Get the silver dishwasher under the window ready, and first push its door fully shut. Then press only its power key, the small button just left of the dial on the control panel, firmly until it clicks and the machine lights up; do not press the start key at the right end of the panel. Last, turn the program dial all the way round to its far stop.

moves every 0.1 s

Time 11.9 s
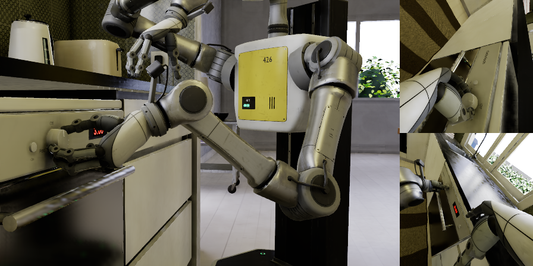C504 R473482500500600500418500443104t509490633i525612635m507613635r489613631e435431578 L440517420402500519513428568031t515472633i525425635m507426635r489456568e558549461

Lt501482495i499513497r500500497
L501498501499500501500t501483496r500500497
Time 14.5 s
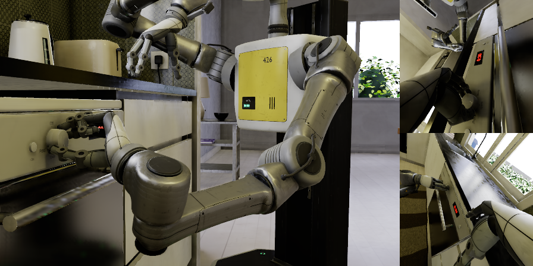C504 R473482500500600500418500443104t509490633i525612635m507613635r489613631e435431578 L440517420402499518484554417031t515474634i526427635m507427635r489453560e545531447

L500498501460500507500t502480495
L501498501461500507500t502480495
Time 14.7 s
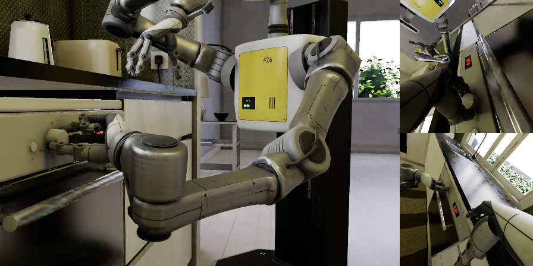C504 R473482500500600500418500443104t509490633i525612635m507613635r489613631e435431578 L440517420402499518482526405031t515474634i526427635m507427635r489453560e546526442

L501498501464500507500t502480495
L501498501467500506500t502480495e505489489
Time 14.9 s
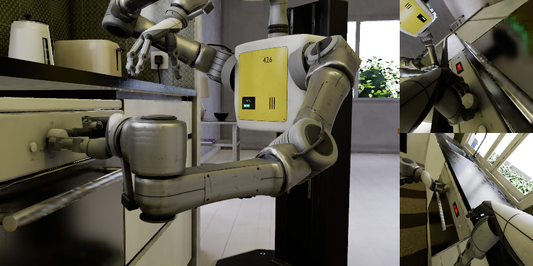C504 R473482500500600500418500443104t509490633i525612635m507613635r489613631e435432578 L440517420402499518482499402031t515474634i526427635m507427635r489453560e548523439

L501498501472500505500t502480495
L501497501477500504500t502480495
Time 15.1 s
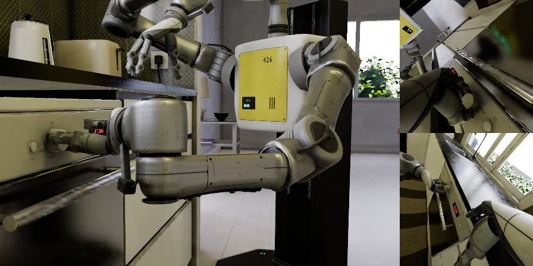C504 R473482500500600500418500443104t509490633i525612635m507613635r489613631e435431578 L440517420402500518482478404031t515474634i526427635m507427635r489453560e550522437

L501497501483500503500t502480495
L501498501487500503500t502480495
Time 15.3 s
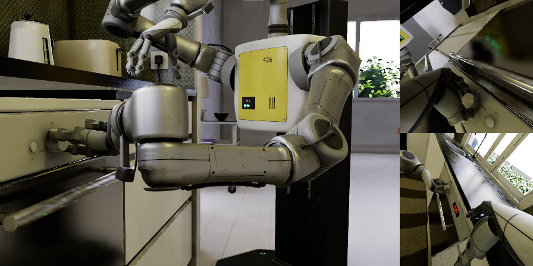C504 R473482500500600501418500443104t509490633i525612635m507613635r489613631e435431578 L440517420402500519483467407030t515473634i526426636m507427635r489453560e552521436

Lt501481495i498512497
L501498501498500500500t501481495
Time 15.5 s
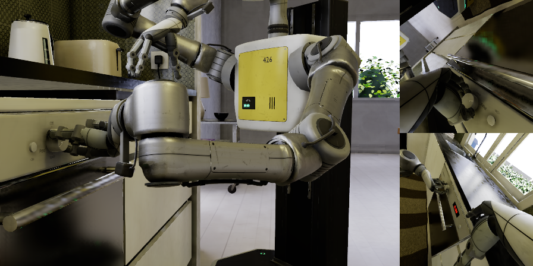C504 R473482500500600500418500443104t509490633i525612635m507613635r489613631e435431578 L440517420402499519483463409030t515473634i526426636m507428635r489453560e553521435

Lt501481495
Lt501481495
Lt501486497i499509498m500507498
Lt500495499i500503499m500502499
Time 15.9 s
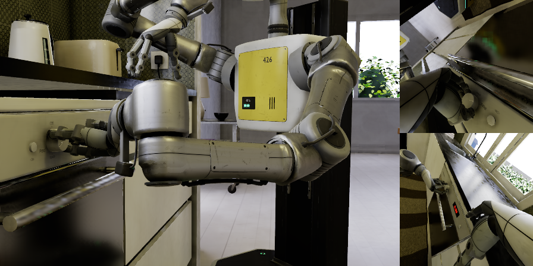C504 R473482500500600500418500443104t509490633i525612635m507613635r489613631e435431578 L440517420402500519483464409031t515473634i526426636m506427636r489453560e553521435

L502498501t500501500i500499500m500499500
L503499501
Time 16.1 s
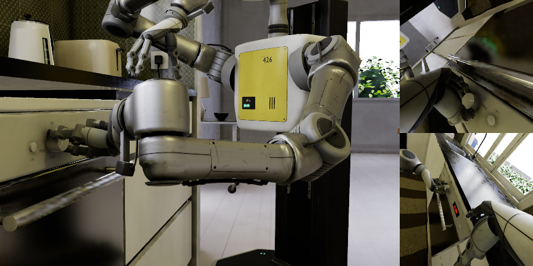C504 R473482500500600500418500443104t509490633i525612635m507613635r489613631e435431578 L440517420402500519483463409033t514475634i526424636m506426636r489453560e553521435

L504499500t500501500m500499500
L508499499i500499500
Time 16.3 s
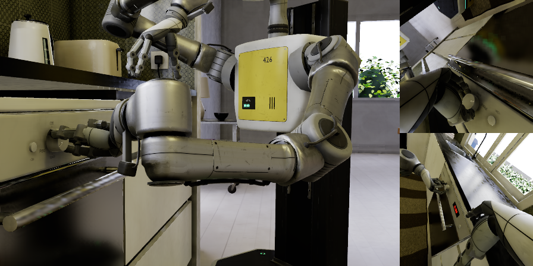C504 R473482500500600500418500443104t509490633i525612635m507613635r489613631e435431578 L441517420402500519483463409034t514475634i526424636m506425636r489453560e554521435

L514498500t500503500i500497500m500497500
L523496502t499506500i500493500m500492500r500502503
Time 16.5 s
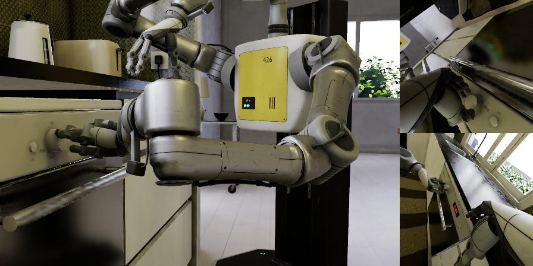C504 R473482500500600500418500443104t509490633i525612635m507613635r489613631e435431578 L444517419402500518483463409036t514476634i526423636m506425636r489453560e556522434

L531494504t498509500i500491500m500490500r500501505
L537491507t498511500i500490499m500489499r500501506
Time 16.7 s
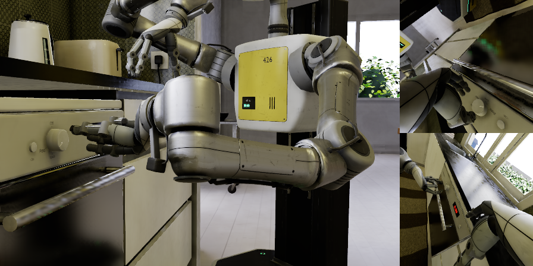C504 R473482500500600500418500443104t509490633i525612635m507613635r489613631e435431578 L453515420402500518483463409050t513482634i526416636m506416636r489454564e563524433

L540490510t498511500i500490499m500489499r500501506
L538491511t498511500i500490500m500489500r500501505
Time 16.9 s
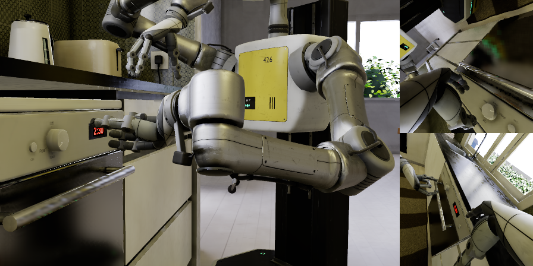C504 R473482500500600500418500443104t509490633i525612635m507613635r489613631e435432578 L462513423402500518484463409064t512490634i526409635m506409635r489455568e572527433

L532491509t498510500i500490500m500490500r500502504
L522493507t499505500
